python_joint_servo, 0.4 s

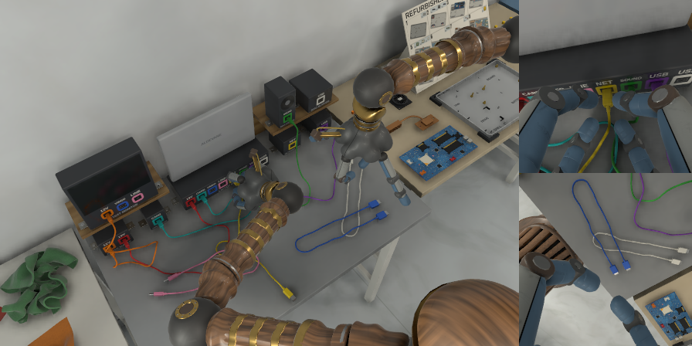R joints 32 88 -86 120 -90 95 -13, 546 -35 266, 0 0 -100, 18 -98 0, 25, tips 0 -23 163, 146 0 157, 0 22 163, -143 0 160. L joints 44 67 -109 104 9 -67 -150, 821 157 64, 79 5 -62, 39 -82 43, 32, tips 0 26 179, 26 0 179, 0 -26 179, -30 0 179. Torso joints 353. Base. Camera 87 520 1184, 52 -31 -80, -56 -83 -5
right.servo_j([0.561, 1.539, -1.499, 2.089, -1.565, 1.650, -0.222])
right.gripper.move(0.025)
right.move_thumb(0.000, -0.023, 0.163)
right.move_index(0.146, 0.000, 0.157)
right.move_middle(0.000, 0.022, 0.163)
right.move_ring(-0.143, 0.000, 0.160)
left.servo_j([0.767, 1.171, -1.905, 1.808, 0.155, -1.173, -2.617])
left.gripper.move(0.032)
left.move_thumb(0.000, 0.026, 0.179)
left.move_index(0.026, 0.000, 0.179)
left.move_middle(0.000, -0.026, 0.179)
left.move_ring(-0.030, 0.000, 0.179)
torso.move(0.353)
base.move(0.000, 0.000, 0.000)

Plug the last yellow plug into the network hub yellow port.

right.servo_j([0.345, 1.487, -1.579, 2.029, -1.651, 1.600, -0.065])
right.move_thumb(0.000, -0.022, 0.162)
right.move_middle(0.000, 0.023, 0.163)
right.move_ring(-0.147, 0.000, 0.156)
left.servo_j([1.001, 1.195, -1.919, 1.977, 0.172, -1.027, -2.591])
left.gripper.move(0.024)
left.move_thumb(0.000, 0.021, 0.178)
left.move_index(0.020, 0.000, 0.178)
left.move_middle(0.000, -0.020, 0.177)
left.move_ring(-0.021, 0.000, 0.178)
torso.move(0.351)
